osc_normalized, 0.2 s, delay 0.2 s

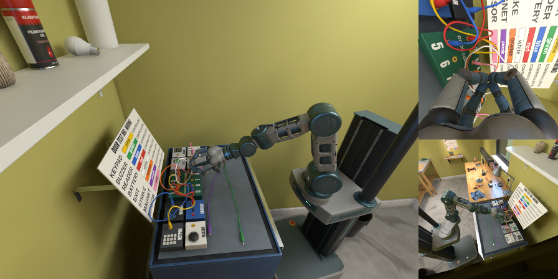R 695 -100 1097, 86 -26 -44, 9 -77 64, 6, tips 0 -13 156, 13 0 156, 0 13 156, -13 0 156. Base. Camera 771 561 1676, -19 -81 -55, -97 23 -1

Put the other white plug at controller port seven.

[0.000, 0.002, -0.023, 0.000, 0.000, 0.000, 1.00, 0.000, 0.000, 0.000, 0.000, 0.000, 0.000, 0.000, 0.000, 0.000, 0.000, 0.000, 0.000, 0.000, 0.000, 0.000]
